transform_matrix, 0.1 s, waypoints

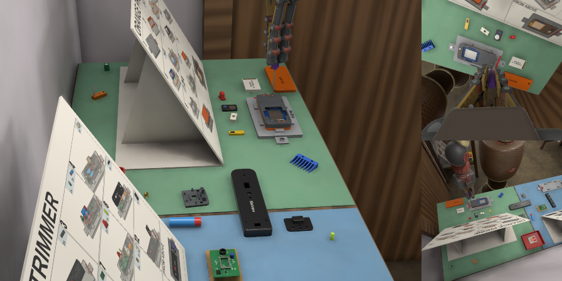R 341 -441 925, -1 1 -100, 14 -99 -1, 14. Base. Camera 839 571 1418, -29 -80 -53, -94 33 2
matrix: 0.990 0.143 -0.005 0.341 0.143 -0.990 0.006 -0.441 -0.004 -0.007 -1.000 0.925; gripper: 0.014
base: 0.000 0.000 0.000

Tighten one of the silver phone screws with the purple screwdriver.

matrix: 0.960 0.280 -0.007 0.343 0.280 -0.960 0.006 -0.441 -0.005 -0.008 -1.000 0.922; gripper: 0.005
base: 0.000 0.000 -0.001
